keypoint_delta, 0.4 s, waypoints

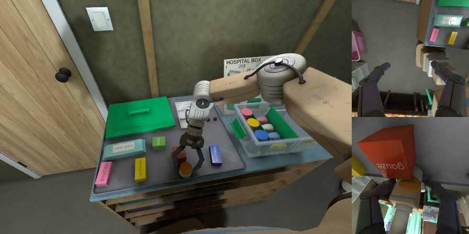R 42 557 259, -18 85 -49, 98 20 -1, 62, tips 0 -40 146, 0 39 147. L -440 216 142, 0 100 0, 95 0 31, 91, tips 0 54 146, 0 -53 147. Base. Head -18 46. Camera 600, 0 72 69, 100 0 0

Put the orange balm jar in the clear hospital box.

R501500500511502500484497500t500508500i500492500 L500500500504500501495500499t500501500i500500500 B500500500 E502503
